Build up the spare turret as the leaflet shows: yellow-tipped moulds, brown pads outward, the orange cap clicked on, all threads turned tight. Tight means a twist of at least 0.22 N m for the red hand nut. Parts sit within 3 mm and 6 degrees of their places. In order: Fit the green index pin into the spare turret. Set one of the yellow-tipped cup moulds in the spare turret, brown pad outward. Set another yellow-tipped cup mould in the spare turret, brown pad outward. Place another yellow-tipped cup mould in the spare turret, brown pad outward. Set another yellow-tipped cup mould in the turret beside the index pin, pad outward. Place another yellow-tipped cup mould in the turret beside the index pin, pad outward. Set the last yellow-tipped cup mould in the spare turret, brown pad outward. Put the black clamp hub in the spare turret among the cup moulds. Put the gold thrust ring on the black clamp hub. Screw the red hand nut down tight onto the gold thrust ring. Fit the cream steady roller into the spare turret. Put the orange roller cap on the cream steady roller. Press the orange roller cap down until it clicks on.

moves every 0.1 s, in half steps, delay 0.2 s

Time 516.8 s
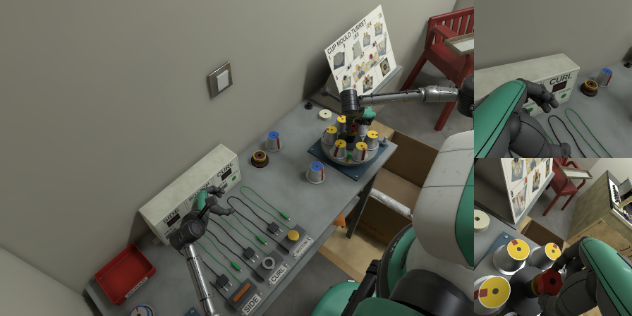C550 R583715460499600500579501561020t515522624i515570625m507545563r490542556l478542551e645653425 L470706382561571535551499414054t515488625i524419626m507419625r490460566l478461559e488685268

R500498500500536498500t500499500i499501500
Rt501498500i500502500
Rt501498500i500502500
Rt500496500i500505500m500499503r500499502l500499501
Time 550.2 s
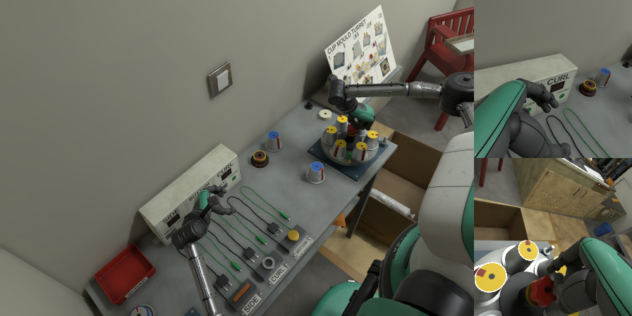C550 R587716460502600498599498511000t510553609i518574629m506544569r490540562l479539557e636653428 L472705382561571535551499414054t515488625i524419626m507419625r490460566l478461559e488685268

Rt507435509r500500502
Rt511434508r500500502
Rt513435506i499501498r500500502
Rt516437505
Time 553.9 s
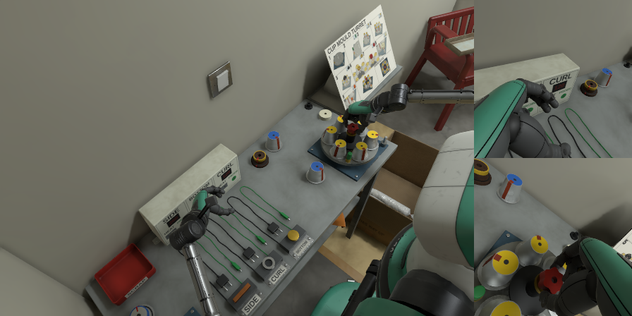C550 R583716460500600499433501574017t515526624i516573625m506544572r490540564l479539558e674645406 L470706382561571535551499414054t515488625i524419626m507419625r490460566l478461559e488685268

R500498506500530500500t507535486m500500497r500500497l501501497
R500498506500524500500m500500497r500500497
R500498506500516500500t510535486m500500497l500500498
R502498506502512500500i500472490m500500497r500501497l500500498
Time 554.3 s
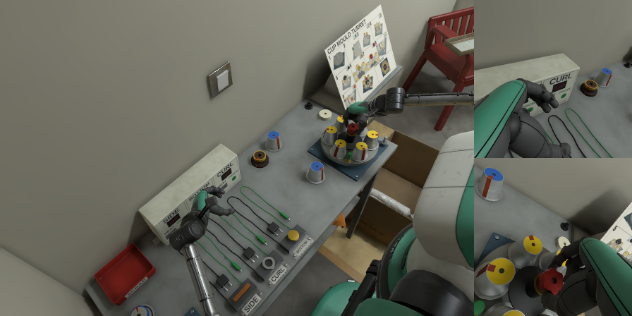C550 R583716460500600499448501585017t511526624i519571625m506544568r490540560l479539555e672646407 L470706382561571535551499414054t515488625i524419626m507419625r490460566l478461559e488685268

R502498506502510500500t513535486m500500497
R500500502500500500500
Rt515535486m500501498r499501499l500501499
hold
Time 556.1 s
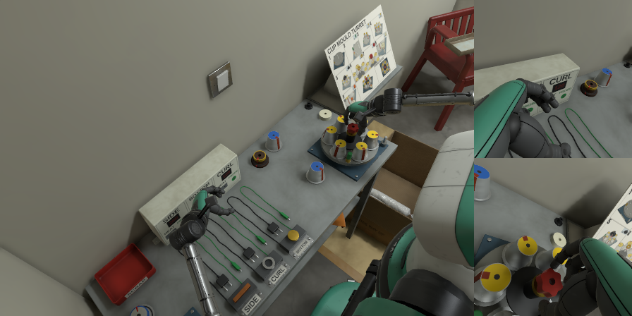C550 R583716461500600499454501589033t512514624i516579625m506543568r490540560l478539554e672646408 L470706382561571535551499414054t515488625i524419626m507419625r490460566l478461559e488685268

R500496498500490500500m500500503r500500504l500500503
R500494498500476498500t501500501r500500502
R500492498500460498500
R500494498500448500500r500500501l501500501
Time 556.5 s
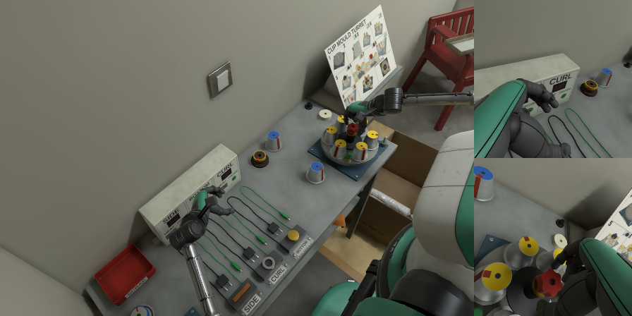C550 R583716461500600499450501587032t514514624i515579625m506543574r490540565l478540558e672646408 L470706382561571535551499414054t515488625i524419626m507419625r490460566l478461559e488685268

R500494500500444502500
R500494500500446502500
R500488500500462500500
R500476500
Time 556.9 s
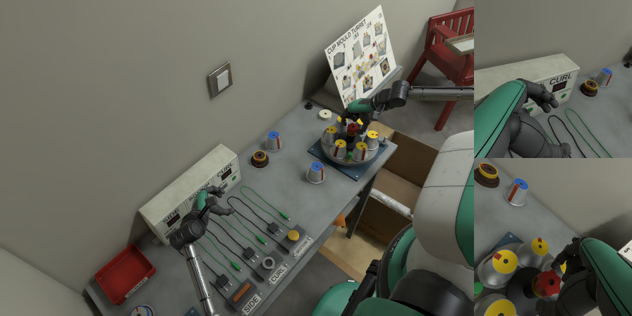C550 R583714460500600500422501563032t515514625i515579625m506543574r490540566l479539559e674644406 L470706382561571535551499414054t515488625i524419626m507419625r490460566l478461559e488685268

R500458500500496500500
R502438498
R502426498e510504490
R500426498
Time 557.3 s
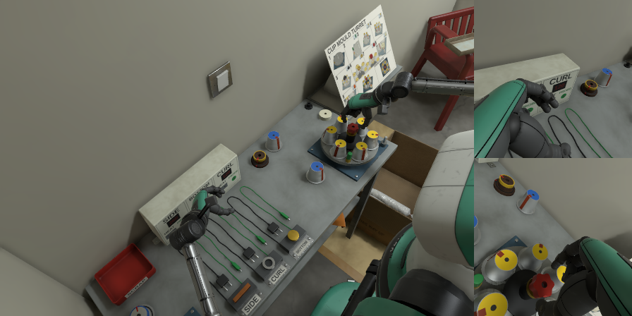C550 R583708461500600500415500553032t515514625i515579625m506543574r490540566l479540559e674644405 L470706382561571535551499414054t515488625i524419626m507419625r490460566l478461559e488685268

R500438500
R500454500
R500472500
hold
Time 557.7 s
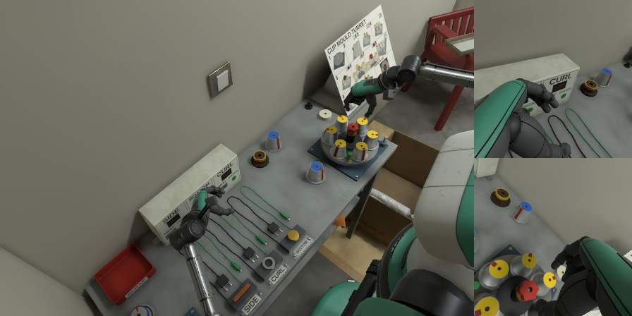C550 R583694460500600500415500553032t515514625i515579625m506543574r490540566l479540559e675644404 L470706382561571535551499414054t515488625i524419626m507419625r490460566l478461559e488685268

hold
hold
R500502500 L500502500
R500512500e498494500 L500512500e506526506
R498530502e496496500 L500532500e510556512
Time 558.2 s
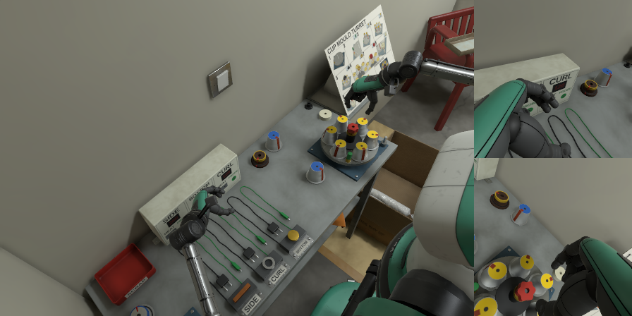C550 R583692460500600500415501553032t515514625i515579625m506543574r490540566l479540559e675644404 L470706382561571535551499414054t515488625i524419626m507419625r490460566l478461559e488685268

R498548500e494502500 L500550500e512574512
R498552500500500498500e492506498 L498554500e510574512
R500550500e492506496 L498550500e510570510
R502542500e492508494 L500540500e506564510
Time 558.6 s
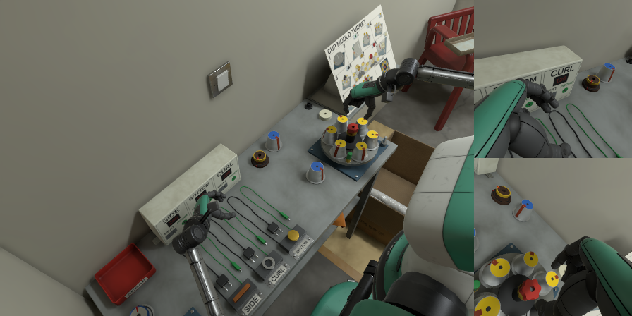C550 R583699461501600500415501553032t515514625i515579625m506543574r490540566l479540559e675644404 L471714382561571535551499414054t515488625i524419626m507419625r490460566l478461559e490695270

R502526500500500502500e494510492 L500524498e500558510
R502508498e498502492 L500506498e502536508
Re500496496 Le502514506
L500492500
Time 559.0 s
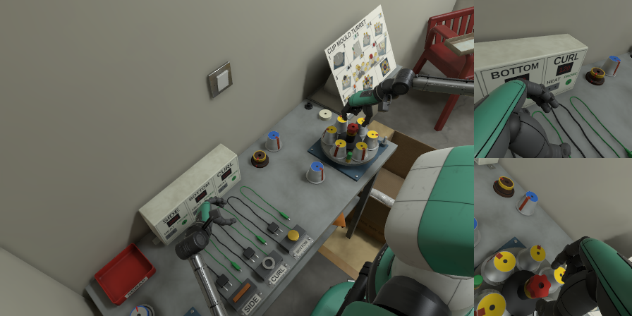C550 R583707461501600500415501553032t515514625i515579625m506543574r490540566l479540559e673645403 L470722382561571535551499414054t515488625i524419626m507419625r490460566l478461559e491709271

hold
hold
R498496502500504500500t500497500i500504500
R498492504500510502500t500492500i500508500
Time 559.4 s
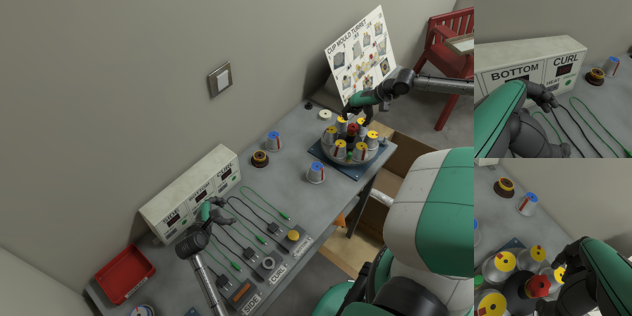C550 R583707460501600500415501553032t515514625i515579625m506543574r490540566l479540559e673645402 L470721382561571535551499414054t515488625i524419626m507419625r490460566l478461559e492710272

R498488506498516502500
R498486510496522502500
R494486514496526502500
R493488518496528504500
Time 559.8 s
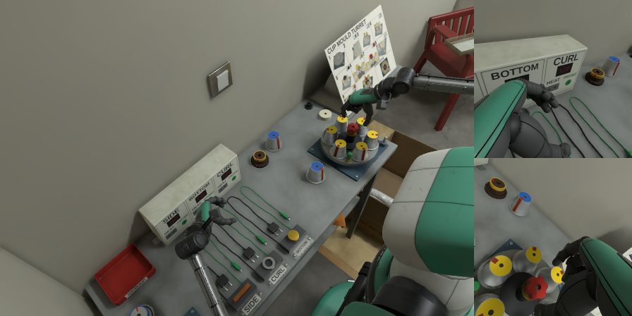C550 R583705461500600499420501560043t515507625i515587625m506543574r490540566l479540559e673644402 L470721382561571535551499414054t515488625i524419626m507419625r490460566l478461559e492710272

R493488524496532504500
R493490526496534504500
R491494526498536504500
R491496528498538506500
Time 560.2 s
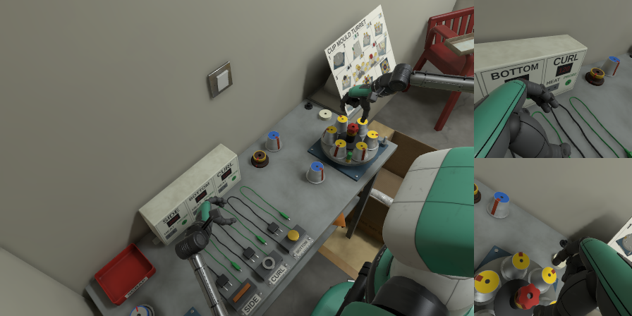C550 R581702466496600496435501576044t515506625i515587625m506543574r490540566l479540559e671644404 L470721382561571535551499414054t515488625i524419626m507419625r490460566l478461559e492710272

R491500528496538506500
R491502528496538506500
R491506528498538506500
R491508526500538506500
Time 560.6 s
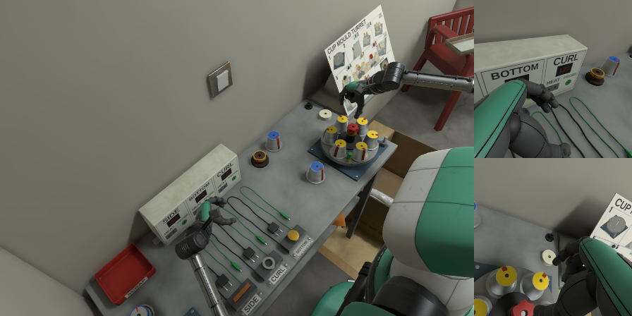C550 R579702471491599495458501591044t515506625i515587625m506543574r490540566l479540559e668646408 L470721382561571535551499414054t515488625i524419626m507419625r490460566l478461559e492710272

R491508526500538506500
R491512526500538506500
R491514524500538508500
R493514524500538508500
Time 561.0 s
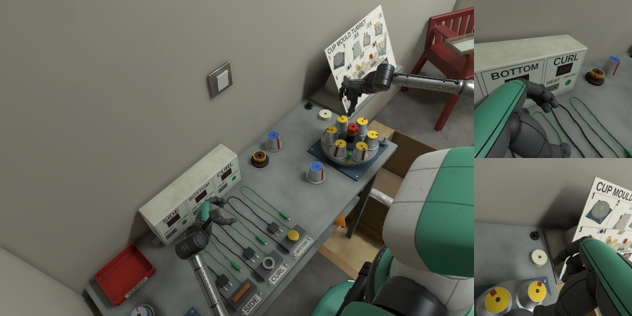C550 R577703477486599497485500599044t515506625i515587625m506543574r490540566l479540559e665651413 L470721382561571535551499414054t515488625i524419626m507419625r490460566l478461559e492710272

R493514524500538506500
R493516522500538506500
R491518522502538506500
R493520520502538506500
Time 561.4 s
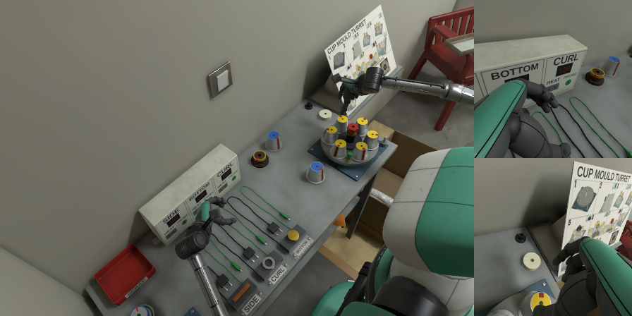C550 R575706483480598502512500599044t515506625i515587625m506543574r490540566l479540559e660658418 L470721382561571535551499414054t515488625i524419626m507419625r490460566l478461559e492710272

R493520520502538506500
R493520520502538506500
R491522520504538506500
R493524520504538506500
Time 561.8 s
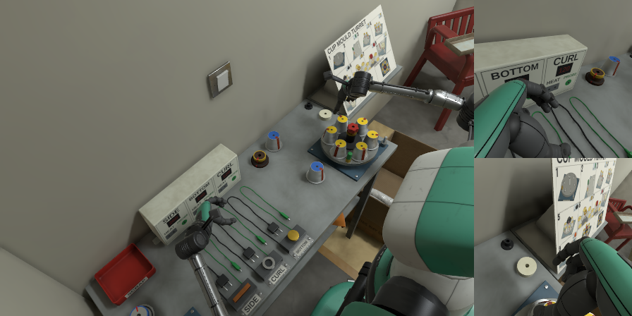C550 R573711487477597509539501592044t515506625i515587625m506543574r490540566l479540559e653666422 L470721382561571535551499414054t515488625i524419626m507419625r490460566l478461559e492710272

R493524520504538506500
R493524520504538504500
R491524520506538504500
R491526518506538504500
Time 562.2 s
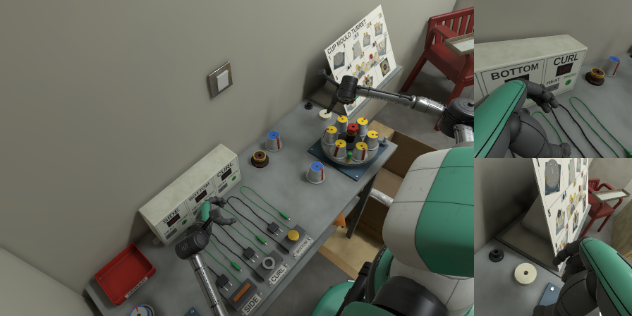C550 R572716492477596518563501578044t515506625i515587625m506543574r490540566l479540559e645675425 L470721382561571535551499414054t515488625i524419626m507419625r490460566l478461559e492710272

R491528518506538504500e450526508
R493530520506538504500
R493530520506538504500
R493532518506538504500
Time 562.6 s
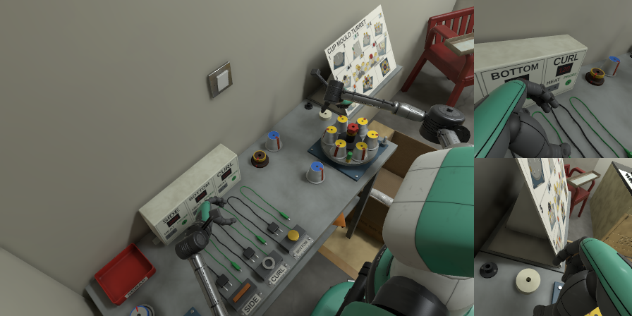C550 R570721497481594528582500557044t515506625i515587625m506543574r490540566l479540559e634682427 L470721382561571535551499414054t515488625i524419626m507419625r490460566l478461559e492710272

R491532520506538502500
R491534520506538502500
R493532520506534502500
R495530518506530502500
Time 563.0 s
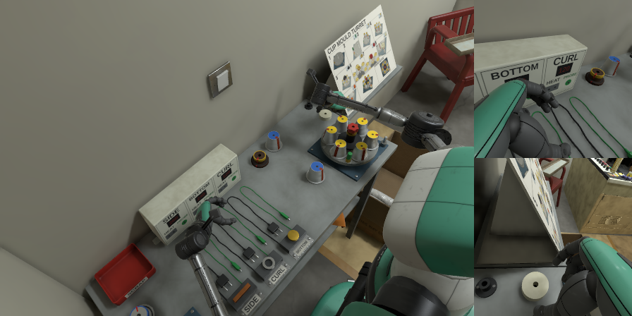C550 R569728501488592536595500532044t515506625i515587625m506543574r490540566l479540559e622687428 L470721382561571535551499414054t515488625i524419626m507419625r490460566l478461559e492710272

R496522512506522500500
R498514506504514500500
R500506502
R500502502500502500500
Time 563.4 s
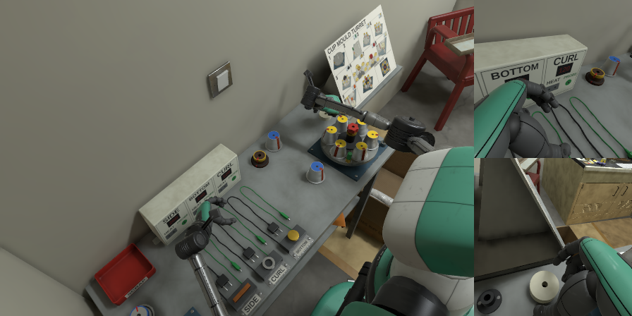C550 R568734505495591542599500513044t515506625i515587625m506543574r490540566l479540559e610689427 L470721382561571535551499414054t515488625i524419626m507419625r490460566l478461559e492710272

R500500500
hold
hold
R504508502
R506516504
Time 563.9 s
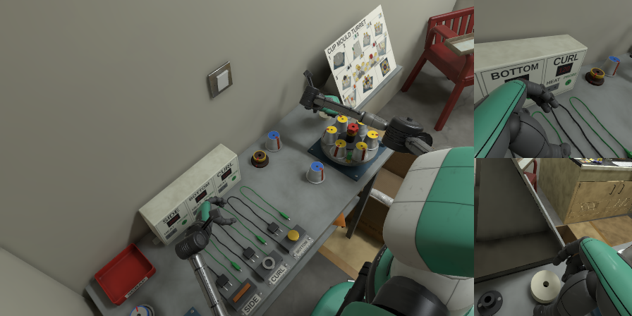C550 R568735505495591542599500512044t515506625i515587625m506543574r490540566l479540559e608689427 L470721382561571535551499414054t515488625i524419626m507419625r490460566l478461559e492710272

R506528506
R506534506500502500500t500502500i500496500
R504530504t500505500i500494500
R502522502i500494500
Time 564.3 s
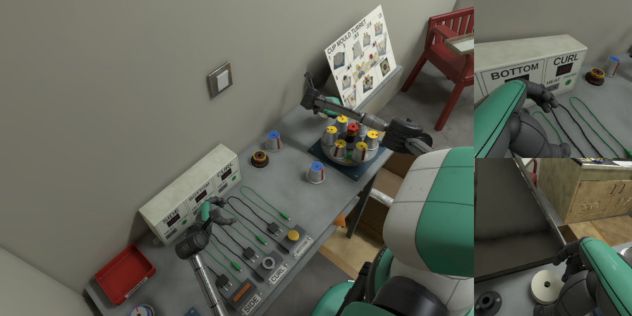C550 R569738506495591542599500512044t515506625i515587625m506543574r490540566l479540559e608690426 L470721382561571535551499414054t515488625i524419626m507419625r490460566l478461559e492710272

Ri500494500
Rt500503500i500495500
Rt500503500i500495500
Rt500503500i500495500
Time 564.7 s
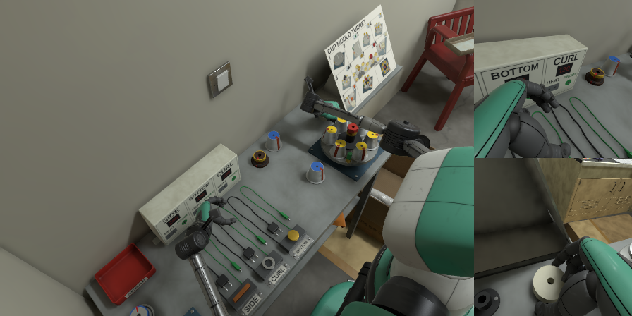C550 R569743507496591542599500511036t515511625i515580625m506543574r490540566l479540559e607692425 L470721382561571535551499414054t515488625i524419626m507419625r490460566l478461559e492710272

Rt500504500i500496500
Rt500503500
Rt500510499i501491499m500500498r500500498l500500498
Rt501516497i502485497m500500497r500500497
Rt501517498i502484497m500500497l500500497
Rt501518497i502481496m500500497r500500497
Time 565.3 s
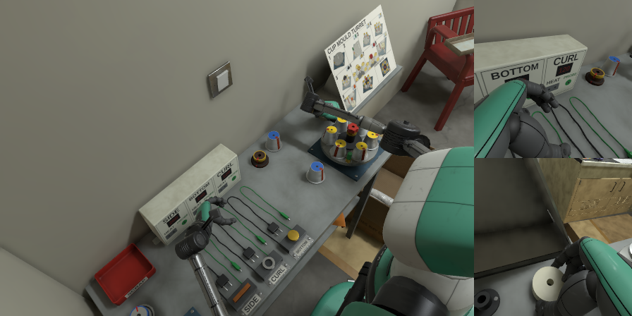C550 R569743506496591542599500511031t515514625i515576625m506543573r490540565l479540558e607692425 L470721382561571535551499414054t515488625i524419626m507419625r490460566l478461559e492710272

R500498500m500500497r500500497l501501498 L502498500
R500484500m500500497r500500497l501501498 L514498504
R500466498m500500497r500500497l501501498 L530496509
R500442498e514478512 L552494514500498500500
R502426498500498500500m500500497r500501497l500500498 L571492518
